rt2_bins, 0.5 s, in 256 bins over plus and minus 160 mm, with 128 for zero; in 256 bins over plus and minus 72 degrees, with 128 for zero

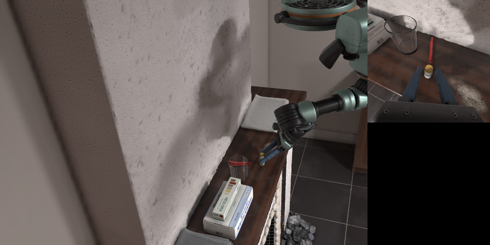R 324 -269 39, 65 -31 -69, -43 -90 0, 35. Camera 990 859 1096, -24 -80 -54, -93 36 -12

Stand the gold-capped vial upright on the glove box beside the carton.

0 128 128 128 128 128 128 204
